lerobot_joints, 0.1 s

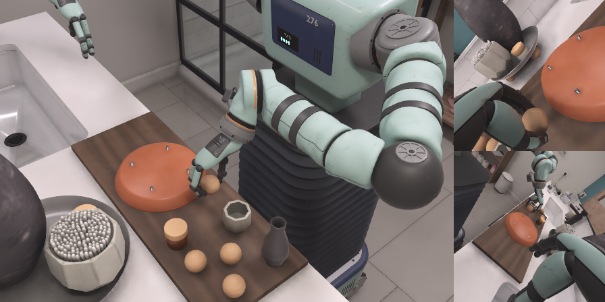R joints 103 88 -90 93 -64 85 88, 481 -297 197, 0 0 -100, 7 100 0, 81, tips 13 -10 103, 18 89 104, 3 90 105. L joints 80 58 -72 134 82 -109 130, 435 117 67, 0 0 -100, -100 -2 0, 30, tips 12 -17 104, 18 -61 105, 4 -60 105. Torso joints 228. Base. Camera 771 604 696, -45 -58 -68, -79 61 0
{"right_j1.pos": 102.8, "right_j2.pos": 88.2, "right_j3.pos": -89.5, "right_j4.pos": 92.6, "right_j5.pos": -63.6, "right_j6.pos": 85.0, "right_j7.pos": 87.6, "right_grip.pos": 100, "right_thumb_x.pos": 12.6, "right_thumb_y.pos": -10.3, "right_thumb_z.pos": 103.3, "right_index_x.pos": 17.8, "right_index_y.pos": 89.0, "right_index_z.pos": 104.3, "right_middle_x.pos": 3.4, "right_middle_y.pos": 89.6, "right_middle_z.pos": 105.3, "left_j1.pos": 79.8, "left_j2.pos": 58.0, "left_j3.pos": -71.6, "left_j4.pos": 133.7, "left_j5.pos": 81.7, "left_j6.pos": -109.0, "left_j7.pos": 129.8, "left_grip.pos": 38, "left_thumb_x.pos": 12.4, "left_thumb_y.pos": -17.5, "left_thumb_z.pos": 104.4, "left_index_x.pos": 17.9, "left_index_y.pos": -60.8, "left_index_z.pos": 105.3, "left_middle_x.pos": 3.7, "left_middle_y.pos": -59.9, "left_middle_z.pos": 105.0, "t1.pos": 228.1, "forward.pos": 0.0, "left.pos": 0.0, "turn_left.pos": 0.0}

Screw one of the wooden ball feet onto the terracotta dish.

{"right_j1.pos": 102.8, "right_j2.pos": 88.2, "right_j3.pos": -89.5, "right_j4.pos": 92.6, "right_j5.pos": -63.6, "right_j6.pos": 84.9, "right_j7.pos": 87.6, "right_grip.pos": 100, "right_thumb_x.pos": 12.6, "right_thumb_y.pos": -10.3, "right_thumb_z.pos": 103.3, "right_index_x.pos": 17.8, "right_index_y.pos": 89.0, "right_index_z.pos": 104.3, "right_middle_x.pos": 3.4, "right_middle_y.pos": 89.6, "right_middle_z.pos": 105.3, "left_j1.pos": 86.7, "left_j2.pos": 52.5, "left_j3.pos": -75.3, "left_j4.pos": 131.1, "left_j5.pos": 91.0, "left_j6.pos": -118.5, "left_j7.pos": 146.6, "left_grip.pos": 19, "left_thumb_x.pos": 14.5, "left_thumb_y.pos": -36.1, "left_thumb_z.pos": 99.4, "left_index_x.pos": 17.5, "left_index_y.pos": -47.8, "left_index_z.pos": 102.3, "left_middle_x.pos": 4.1, "left_middle_y.pos": -55.0, "left_middle_z.pos": 103.1, "t1.pos": 228.1, "forward.pos": -0.1, "left.pos": 0.1, "turn_left.pos": 0.0}
